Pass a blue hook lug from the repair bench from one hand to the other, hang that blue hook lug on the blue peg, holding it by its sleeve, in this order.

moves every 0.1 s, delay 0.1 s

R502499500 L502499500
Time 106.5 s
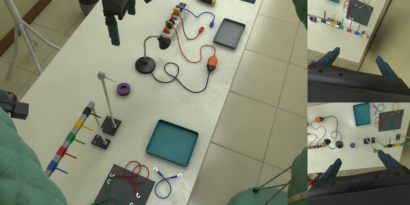C558 R482646401500600500469500405110e593612459 L423647318500600500469500405110e511617229

R502499499 L506502501
R502499498499501500500 L511507502500499499500
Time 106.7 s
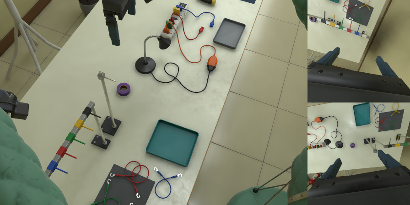C558 R482646401500600500469500405110e593612459 L423647318500600500469500405110e511617229

R502499496497502500500 L521516503500497498500
R503500495495503500500 L531526504500496496500
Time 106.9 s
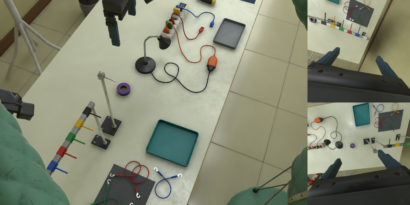C558 R482646401500600499468499405110e593612459 L426649319501600500470500404110e511617227

R503501493494504500500 L538533505500495495500e497510488
R503501493494504500500 L542536507500494495460
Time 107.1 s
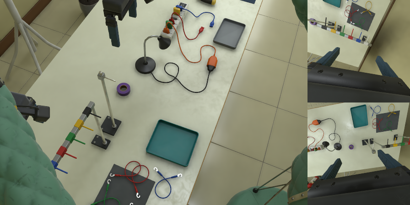C558 R482647400500600495466495406110e594613460 L433656320504600500474501404110e511619223

R504501493494504500500 L543535508500494495460
R504500493493504500500 L543536508500494495460
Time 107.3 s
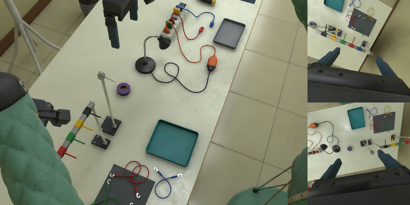C558 R483647398500600490463491408110e594614461 L442664321507600500478501402097e512620219

R504500493493504500500 L542536508500495495460e495511494
R503501493493505500500 L543538508500495494460e496510495
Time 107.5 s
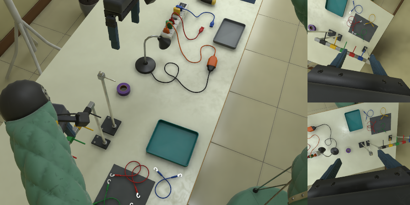C558 R483648397500599485460486409110e594615462 L450672323510599500482502402058e512622215

R504501493494505500500 L543536508500494494475
R504501493494504500500 L543536508500494495500
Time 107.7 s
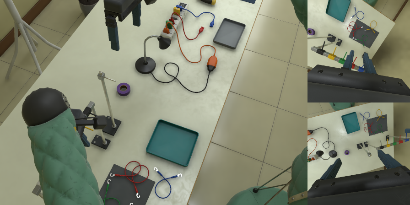C558 R484648395499598481457482412110e595616464 L459680325514599500486502401022e512623213

R503501493494504500500 L543536507500494495500e493513498
R503501493493504500500 L542535507500494495500e494511499
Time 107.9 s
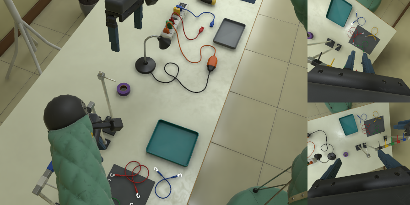C558 R484649394498597476454478414110e595618465 L468689326518598501491502400022e511625211

R503500492493504501500 L542535508500495495500e492513502
R504500493494504500500 L542537508500495494500e491514504
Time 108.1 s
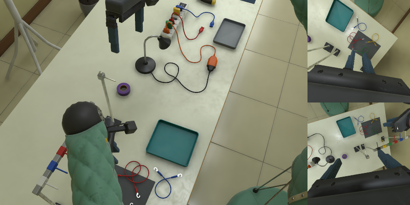C558 R484649392498596472452474416110e596619466 L477696328521598502495503400022e511626209

R503500493494504500500 L543537508500494494500e491514505
R503500493494504500500 L541535507500494495500e491513505
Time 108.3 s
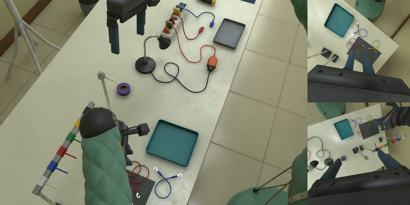C558 R485649391497595468449471419110e597620467 L486705330525597502499502400022e510629209

R503500493493504500500 L542536507500494495500e490514507
R504500492493504500500 L543537508501494495500e489515508
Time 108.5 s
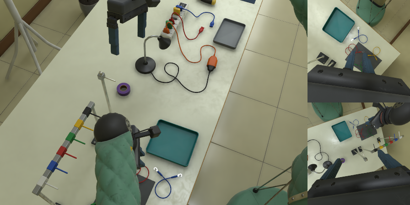C558 R485650389495593463447467422110e597621469 L495713331528596503504502400022e509630209

R503501493494504500500 L541536508501495495500e489515510
R503500493494505500500 L538536507500495495500e488516512
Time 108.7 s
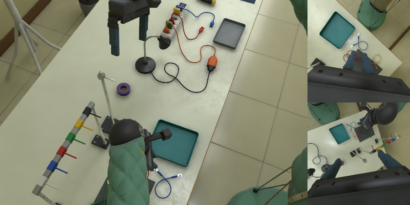C558 R486650388494591459444463425110e598623470 L504721333532595505508502400022e508633210

R503500493493505500500 L533539506500495495500e486520513
R503500493493504501500 L524539504500495496500e486522512
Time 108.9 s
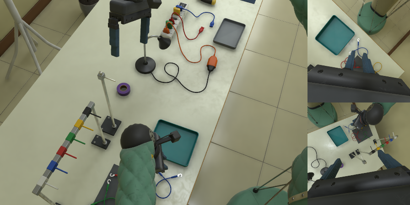C558 R486650386492589454441459430110e599625472 L513731335536593506513501401022e505637213

R502500492494504500500 L515541502500495496500e486525511
R503500492494504500500 L508540501500495496500e486526510
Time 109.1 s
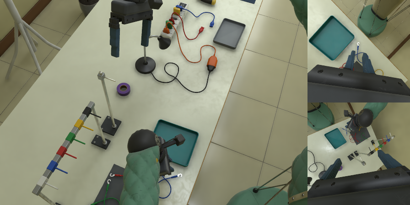C558 R486651385491587451440456433110e600625473 L516738335537593507516501401022e503638214

R502500493495503500500 L503532500500496497500e488523508
R502499496497502500500 L502522500500497498500e491519506
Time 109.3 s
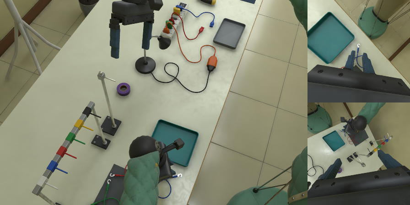C558 R487651384490585448438453437110e600627474 L517747335540591508519500402022e501643216

R502499497498501500500 L502512500e494512505
L502503499e497506504
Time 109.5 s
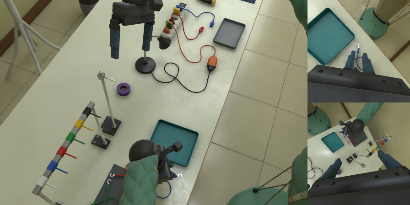C558 R487651383489584446437452439110e601627475 L517751336541591508521499402022e499646216

L501499499501500500500e498504503
Le498505502
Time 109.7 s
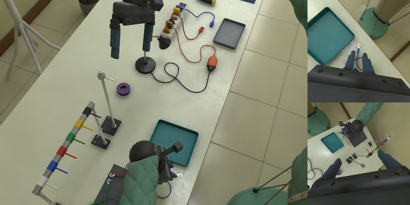C558 R487651383489583446437452439110e601628475 L518752336541591509521500402022e499647217

hold
hold
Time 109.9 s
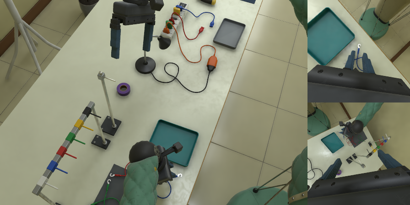C558 R487651383489583446437452439110e601628475 L517752336541591509521500402022e499647216

L501498499
R502498498 L502497499
hold
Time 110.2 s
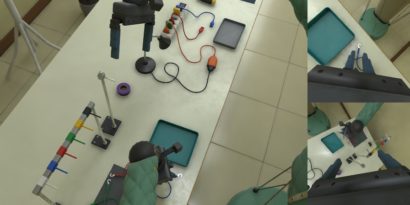C558 R487651383489583446437452439110e601628475 L517751335541591509521500402022e499647216

hold
R501498499
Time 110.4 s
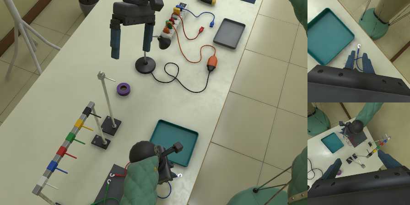C558 R487651383489583446437452439110e601628475 L518751335541591509521500402022e500647216

hold
L501500499
L503505499
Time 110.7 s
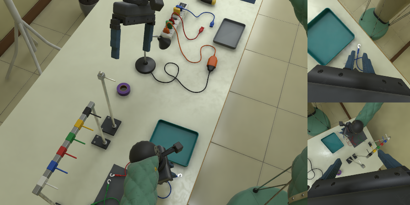C558 R487651383489583446437452439110e601628475 L518751335541591509521500402022e500647216

L507511500500499500500
L511519501499498500500
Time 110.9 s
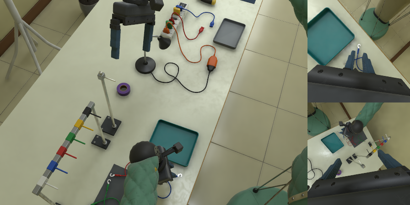C558 R487651382489583446437452439110e601628475 L518752335541591509521500402022e499647216

L513524501499497500500
L511522501e493511512
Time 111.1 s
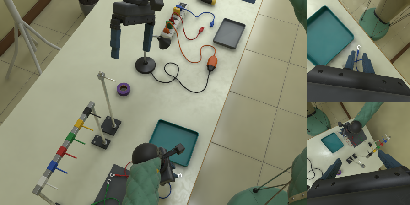C558 R487651382489583446437452439110e601628475 L520756336541591509522500403022e498649218

L508517501
L505513500
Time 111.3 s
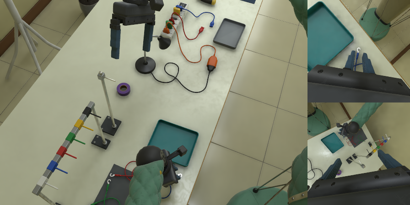C558 R487651383489583446437452439110e601628475 L522761336541591509524499403022e497651220

L503510500
L501507499
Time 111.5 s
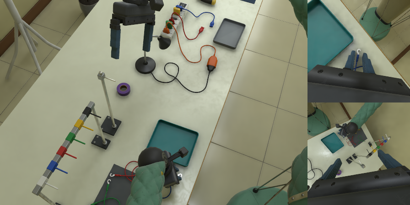C558 R487651383489583446437452439110e601628475 L523765336541591509524499403022e496652221

L501504499
hold
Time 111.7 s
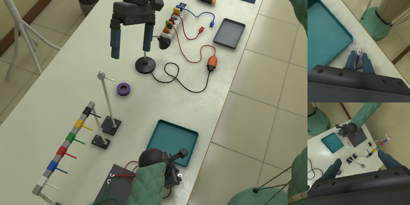C558 R487651383489583446437452439110e601628475 L523767336541591509524499403022e496653222

L501500499500499500496
hold
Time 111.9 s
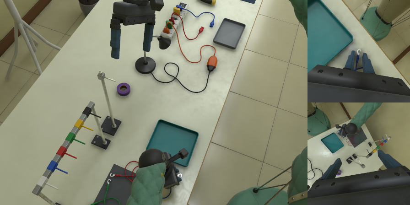C558 R487651382489583446437452439110e601628475 L523767336541591510524499403022e496653222

L501501499500500500500
L501500499500500500496
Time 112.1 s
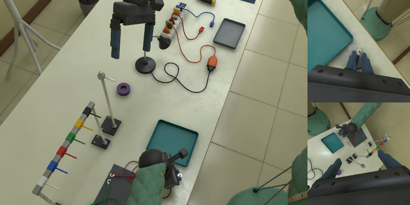C558 R487651383489583446437452439110e601628475 L523767336541591510525499403018e496653221

hold
L501500499500500500496
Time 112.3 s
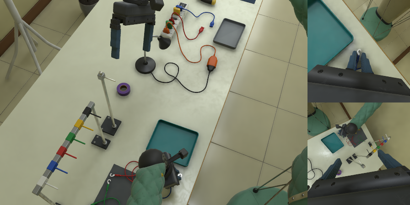C558 R487651383489583446437452439110e601628475 L523767336541591510525500403015e496653221

hold
L501500499500500500497
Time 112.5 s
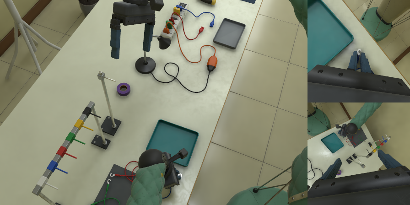C558 R487651383489583446437452439110e601628475 L523767336541590510525500403011e496653221

hold
L501500499500500500497
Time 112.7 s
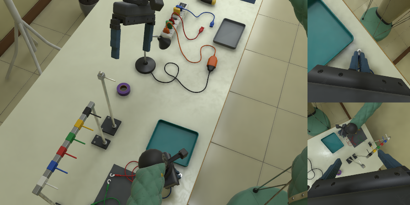C558 R487651383489583446437452439110e601628475 L523767336541590510525500403006e496653221

hold
hold
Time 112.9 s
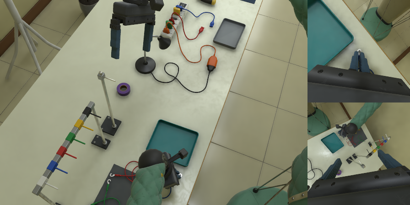C558 R487651383489583446437452439110e601628475 L523767336541590511525500403005e496654221

L501499499499500500505
R502499496498502500500 L501495499
R503500493494504500500 L501488499500500500500
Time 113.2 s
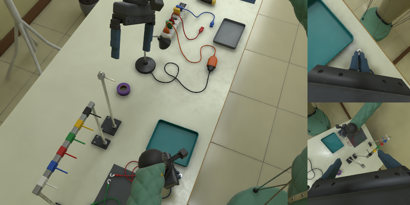C558 R487651382489583446437452439110e601628475 L523767336542590510525499403005e496654221

R504501488490507500500e501510507 L500476499501500499500e503495493
R505501485487509500496e503513509 L499466500502500497500e504495488
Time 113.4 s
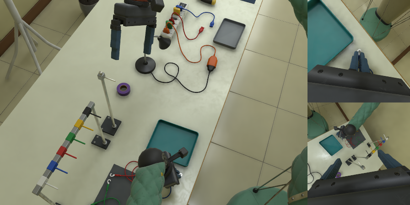C558 R487652381487580441435449445110e602629476 L523764336542590510525499403006e496653221

R506500483485510500500e504517512 L497457500505500493500e506502480
R505502483484510501500e504520512 L495452500507499490500e506509474
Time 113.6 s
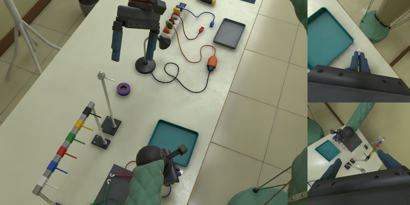C558 R488652377482574435431443455110e604630478 L523756336544589512525501403006e498650218

R504501483483511501496 L493447501508499487500e505513474
R504502482483511500500 L493444501509499486500e504516477
